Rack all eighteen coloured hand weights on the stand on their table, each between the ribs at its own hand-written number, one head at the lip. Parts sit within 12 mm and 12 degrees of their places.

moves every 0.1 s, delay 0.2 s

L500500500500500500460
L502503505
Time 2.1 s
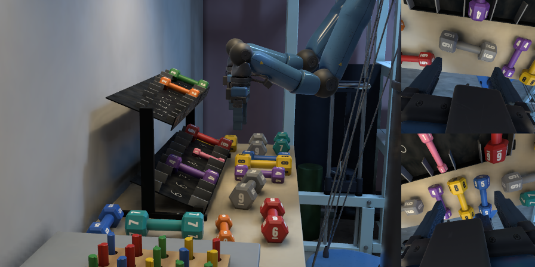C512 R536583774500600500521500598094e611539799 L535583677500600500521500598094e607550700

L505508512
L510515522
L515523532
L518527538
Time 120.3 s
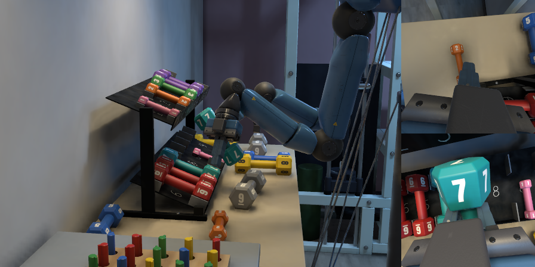C512 R511594708421560512515499599031e627588728 L513597607477584451410501543000e596588633

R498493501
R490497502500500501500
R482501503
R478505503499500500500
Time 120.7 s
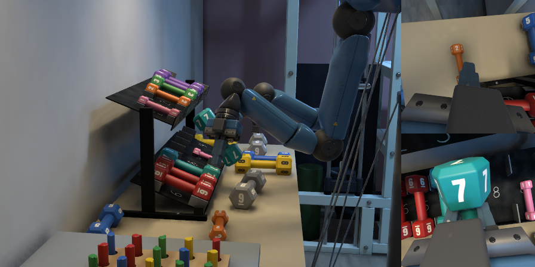C512 R509595709420559512515500599031e627588728 L513597607477584451410500543000e596588633

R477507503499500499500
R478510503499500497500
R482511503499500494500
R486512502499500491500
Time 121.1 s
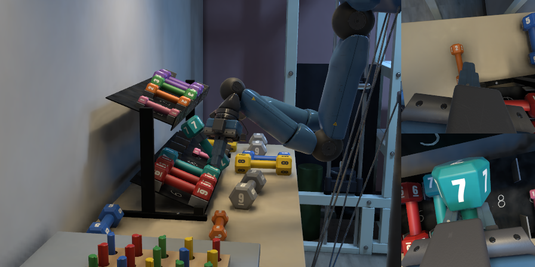C512 R497602711420559512515500599031e620586727 L512598607477584451410501543000e596588633

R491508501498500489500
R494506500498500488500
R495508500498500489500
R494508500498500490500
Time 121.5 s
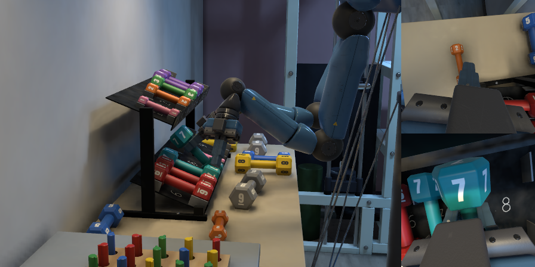C512 R490611712430571510515500599031e610582726 L513597607477584451410500543000e596588633

R495508500499500491500
R496507500499500493500
R496504501499500496500
R496501501500501499500
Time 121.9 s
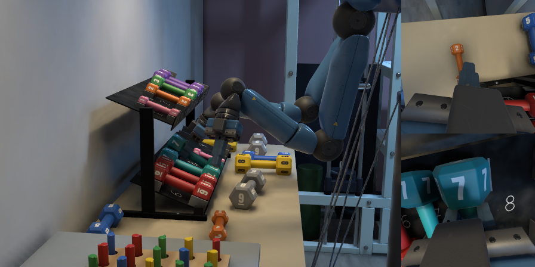C512 R487617712446584508514500599031e599577725 L513597607477584451410500543000e596588633

R497501501500500500500
R498501500500500500500
R499499500500500501500
R499497500500500501500
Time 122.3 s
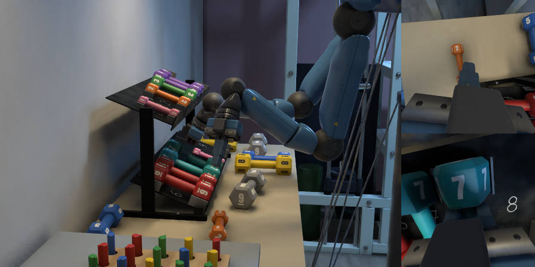C512 R486621712454588507514500599031e592572724 L513597607477584451410500543000e596588633

hold
hold
hold
R498502500501500504517
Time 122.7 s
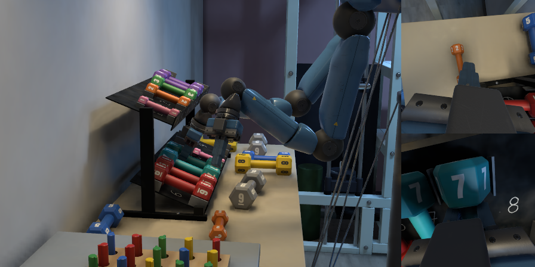C512 R485622713456590506514500599031e590571724 L513597607477584451410500543000e596588633

hold
hold
hold
hold
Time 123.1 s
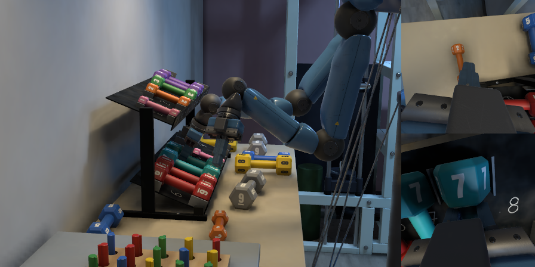C512 R485622712455589506515500599038e590571724 L514597607477584451410500543000e596588633

hold
hold
hold
hold
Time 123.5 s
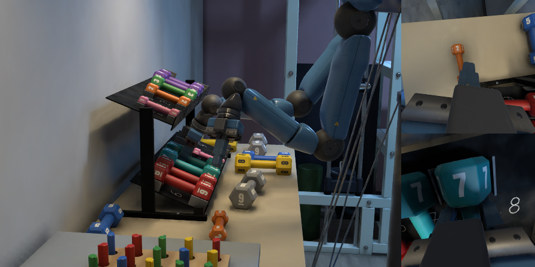C512 R485622712453588507515500599048e591571724 L513597607477584451410500543000e596588633

R502496501
R506489500
R510480499
R515474499
R519481503500500502500
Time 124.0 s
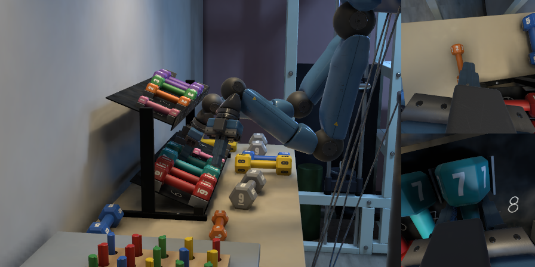C512 R486621712454588507515500599048e592572724 L513597607477584451410500543000e596588633

R525495508500500501500
R532501519501500502500
R535501529501500502500
R532498539501500502500
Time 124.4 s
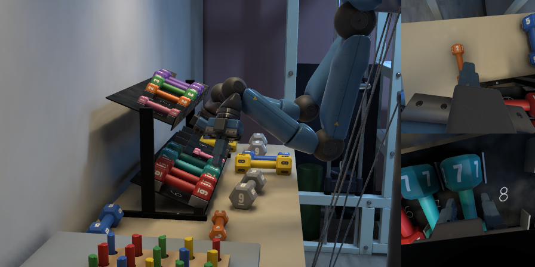C512 R494612713451587506514501599048e599577725 L513597607477584451410500543000e596588633

R526496545
R522498549500501501500
R520502548
R521508545501500501500
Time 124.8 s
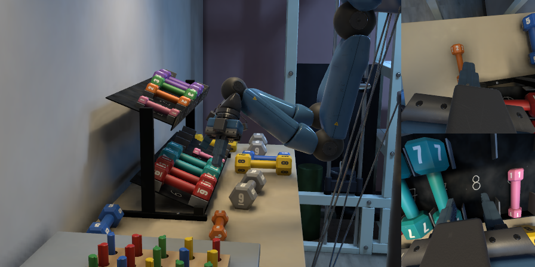C512 R507611730448585507514500599048e613584732 L513597607477584451410500543000e596588633

R522511540501500501500
R518508531
R511504521
R505501511
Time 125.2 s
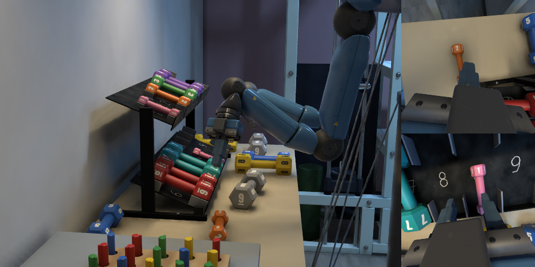C512 R516614750447584508515500599048e623587737 L513597607477584451410500543000e596588633

hold
hold
hold
R500500500500500501500
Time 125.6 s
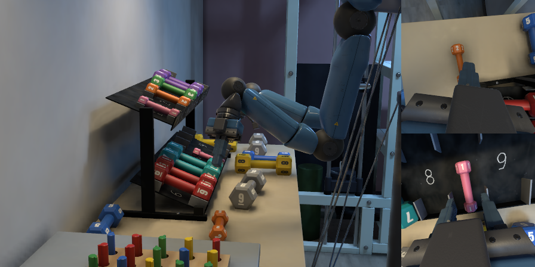C512 R519615756447584508515500599048e626588738 L513597607477584451410500543000e596588633

hold
R498503500
R494509500
R489516500
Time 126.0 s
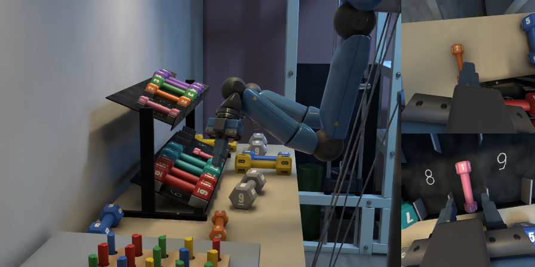C512 R519615755446584508515500599048e626588738 L513597607477584451410500543000e596588633

R485523501
R483526502
R485524502
R488519501
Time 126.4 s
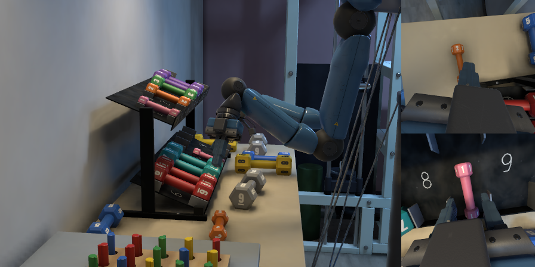C512 R514622756446584508515500599048e624587738 L513597607477584451410500543000e596588633

R491514501
R494508501
R498503500
hold
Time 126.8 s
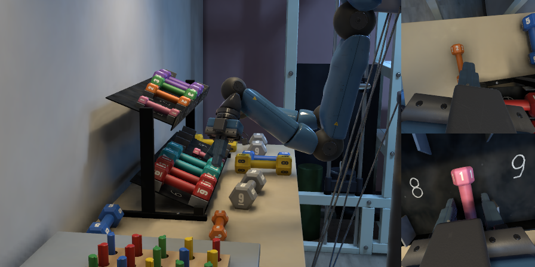C512 R509631756446584508515500599048e619586739 L513597607477584451410500543000e596588633

hold
R500499500500500500460
R500500500500500500460
R500500500500500500460
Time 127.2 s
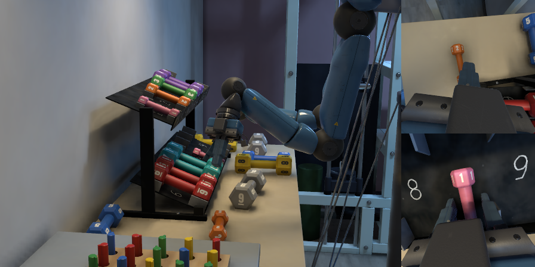C512 R508632756446584508515500599048e619586739 L513597607477584451410500543000e596588633

R500500500500500500460
hold
hold
hold
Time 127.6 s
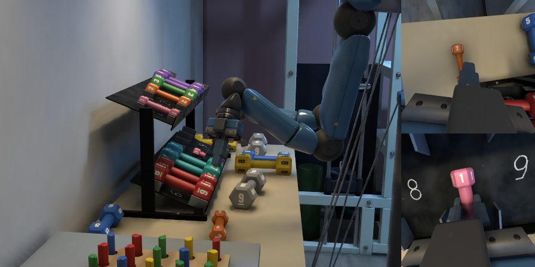C512 R508632756446584508515500599021e619586739 L513597607477584451410500543000e596588633

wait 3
R499501501
R498502501
R498503501
hold
hold
R498496501 L500500501500503500500
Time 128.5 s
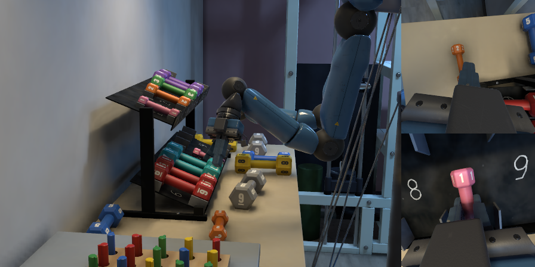C512 R508632756446584508515500599021e618586739 L514597607477584451410500543000e596588633

R498488501 L501500501500507500500
R501476500 L503499501500512500500
R507467498 L506498500501516500500
R513459492 L508498500501518499500
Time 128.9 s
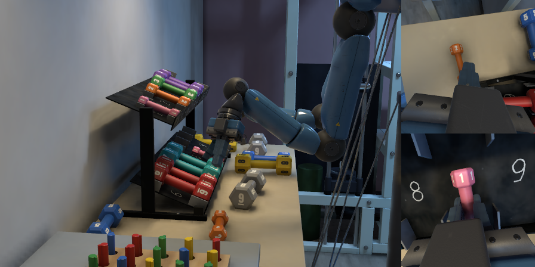C512 R507629757447584508515500599021e618586739 L513597608473584452413500549000e597589633

R515454484 L508498500501518499500
R513455477500500501500 L507499501501518499500
R510459471501500502500 L506499502501518499500
R509461467 L506499502501519499500
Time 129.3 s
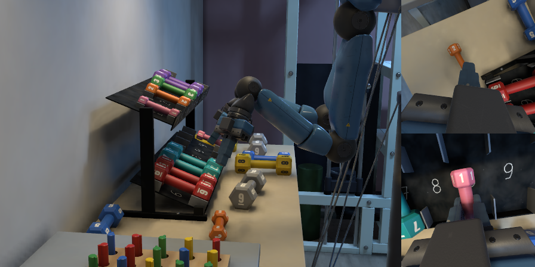C512 R513611752446584508515500599021e620586738 L516596608463585463430500571000e605589632

R508462464500500502500 L506499501501519500500
R507462463 L507499501501518499500
R506463462500500502500 L508498501500518499500
R503464461 L508499501500518499500
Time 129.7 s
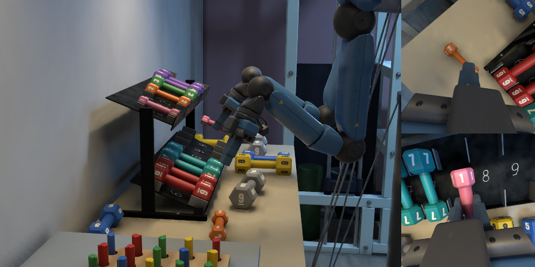C512 R517595737444582509515500599021e620586734 L519596609455586476453500588000e612589632

R501465461500500502500 L507499502501518499500
R499465460 L508499502501519499500
R496466460500500501500 L508499501500519499500
R492467460500500501500 L508499501500518499500
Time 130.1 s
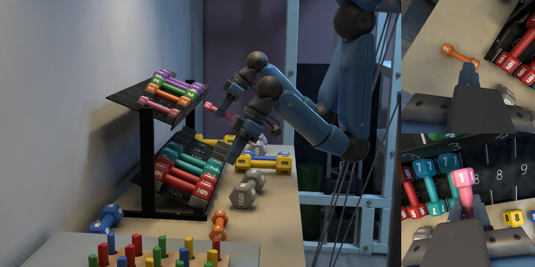C512 R518580721442581509515500599021e613584729 L522596610451587490480500598000e615589633

R488469460 L507499502500516499500
R482472460 L506499501500513499500
R477476462 L504499500500509499500
R472479463 L502499500
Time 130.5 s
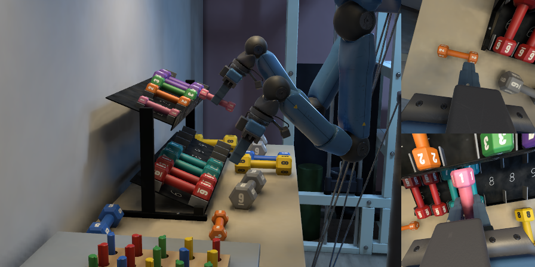C512 R513566703442581510516500599021e601577719 L526595610451587503506500600000e615589634

R468482464500499499500
R466486466 L501500501500500500500
R464488468499500499500
R462490469499500499500
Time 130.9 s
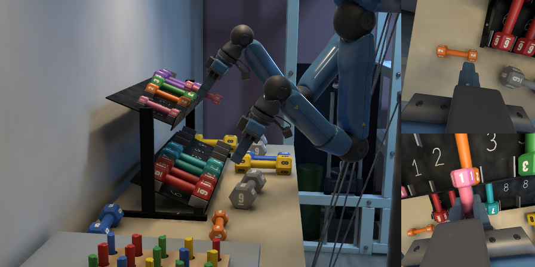C512 R500558686443582510515499599021e588565708 L526595610452588505511500599000e614589634

R461492469499499499500
R463494470499499499500
R466494473499499499500
R475494479499500499500
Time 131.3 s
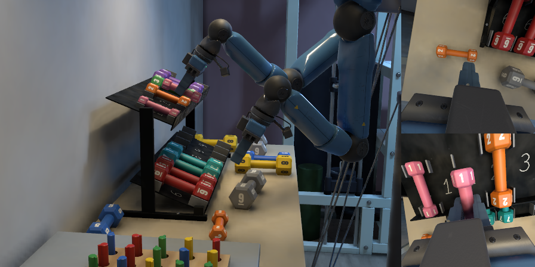C512 R483555672445583509515499599021e577550700 L526595610452588505512500599000e614589634

R484495486
R492497493500499500500 L501499500
hold
hold
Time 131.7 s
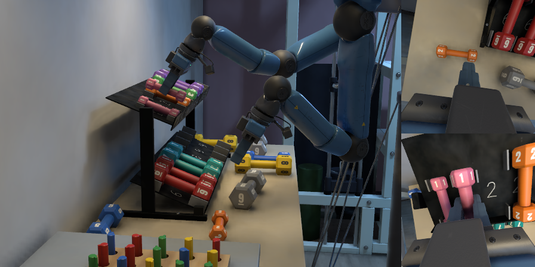C512 R473553664447584508515500599021e570534695 L526595610452588506512500599000e614589634

hold
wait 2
L501500500
hold
hold
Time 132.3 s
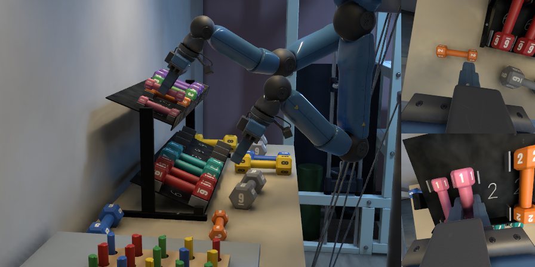C512 R473554664447584508515500599021e570533695 L526595610452588506512500599000e614589634

hold
R499503500
R497508500500501501500
R496514501
R497518501
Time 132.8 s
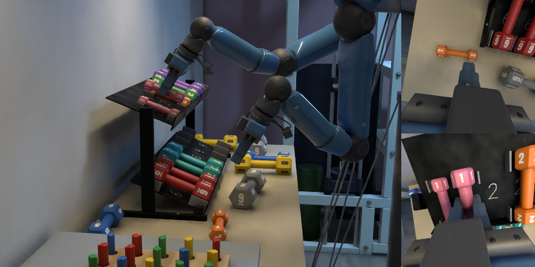C512 R472555664447584508515500599021e570533695 L526595610452588506512500599000e615589634

R498517500
R499513500
R499509500
R499507501
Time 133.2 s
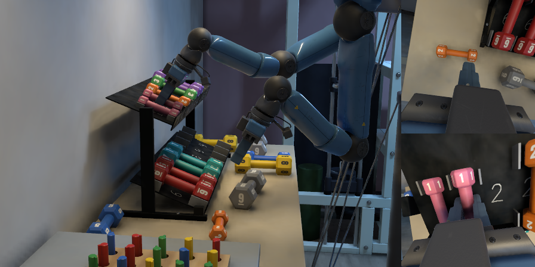C512 R470563664446584509515500599021e570534695 L526595610452588506512500599000e615589634

hold
R500500500
hold
hold
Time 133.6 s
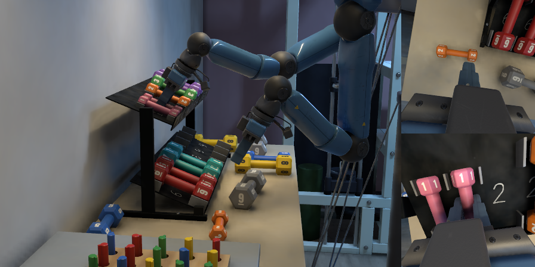C512 R470566664446584508515500599021e570535696 L526595610452588506512500599000e615589634

R500501500500500500517
hold
hold
hold
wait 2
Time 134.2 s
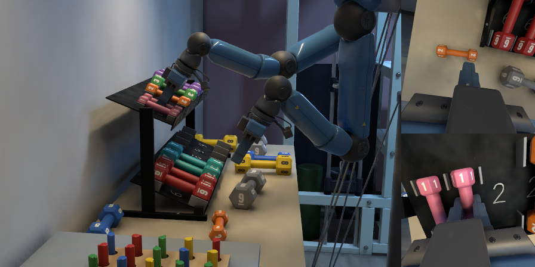C512 R470566664446584508515500599022e570535696 L527595610452588506512500599000e615589634

hold
hold
hold
hold
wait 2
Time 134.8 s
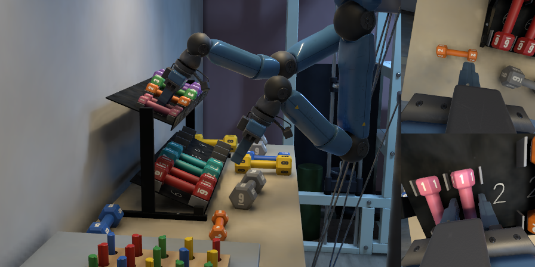C512 R470566664446584508515500599038e570535696 L526595610452588506512500599000e615589634

R504493500
R509487499
R513481498
R516478498500499500500
R521483498500496499500
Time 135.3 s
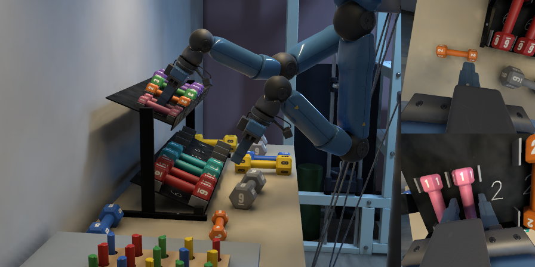C512 R472562664446584508515500599038e571536695 L526595610452588506512500599000e615589634

R525491499500493498522
R530501501500489496500
R535509502500485494500
R535516502500484493500
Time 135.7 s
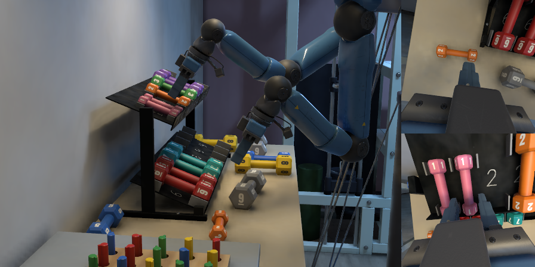C512 R482556663447585504507500600038e574542695 L526595610452588506512500599000e615589634

R534520502501483493500
R532523502501483494500
R530526503501483494500
R528528503502482493500
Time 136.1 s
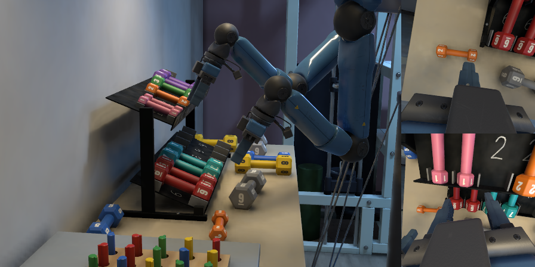C512 R498563664456589492482500598060e581554700 L526595610452588506512500599000e615589634

R527530503503482494500
R525532503503483494500
R524533503503483494500
R523533503503483494500
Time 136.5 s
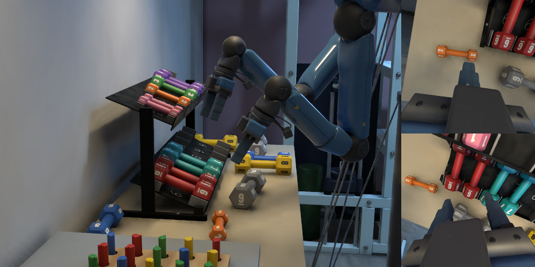C512 R510576665467593485456499590060e588564705 L526595610452588506512500599000e615589634

R523535504503483495500
R522536504504483495500
R522535504505483495500
R522535504505483496500
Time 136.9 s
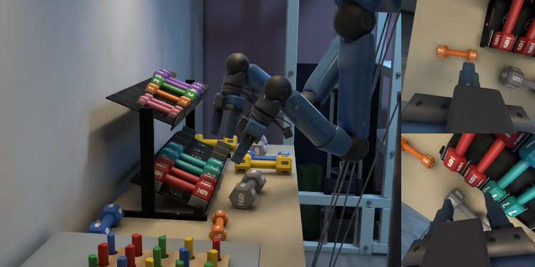C512 R520591667479596482434500575060e595571709 L526595610452588506512500599000e615589634

R521535504504483497500
R521534504505483497500
R521533504506483496500
R521533504505484497500
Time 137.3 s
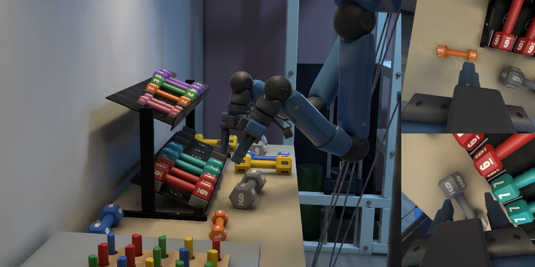C512 R530607668489598485417499555060e602576712 L526595610452588506512500599000e615589634

R519530504505485498500
R515523504504488498500
R509516503502492499500
R504508501501496500500
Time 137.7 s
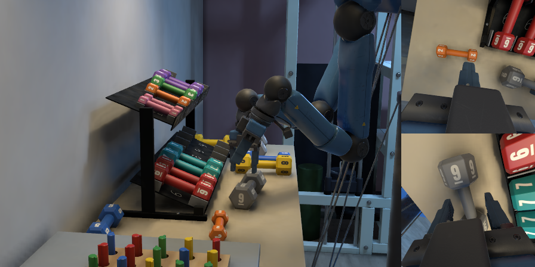C512 R538621670497600492406500534060e608579714 L526595610452588506512500599000e615589634

hold
hold
hold
R501507500500501500500
R501516499
